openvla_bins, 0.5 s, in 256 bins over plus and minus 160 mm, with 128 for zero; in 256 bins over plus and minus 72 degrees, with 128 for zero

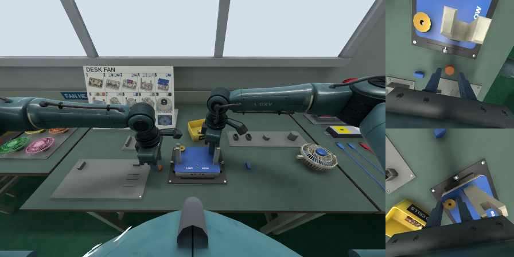R 78 76 506, 1 75 66, -29 64 -72, 33. L -130 127 468, 0 74 67, -1 67 -74, 39. Base. Head 0 42. Camera 448, 0 -74 -67

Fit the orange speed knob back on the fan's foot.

128 128 128 127 50 58 77 128 141 140 128 127 127 91 128 128 128 128 128
